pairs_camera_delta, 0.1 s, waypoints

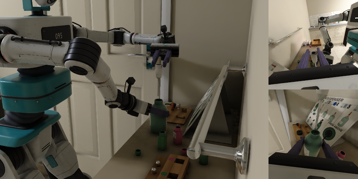R 108 95 1152, 72 25 65, 61 21 -76, 73. L 102 -108 1095, -26 51 -82, -96 -7 26, 35. Base. Camera 503, -1 -96 -28

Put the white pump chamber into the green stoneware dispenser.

R: position x=-1 y=+1 z=+0 rotation rx=+0.0 ry=+0.0 rz=+0.2 grip=-10 | L: position x=+1 y=+34 z=+7 rotation rx=+0.1 ry=+0.1 rz=+0.0 grip=-10 | base forward=+0 left=+0 turn_left=+0.0
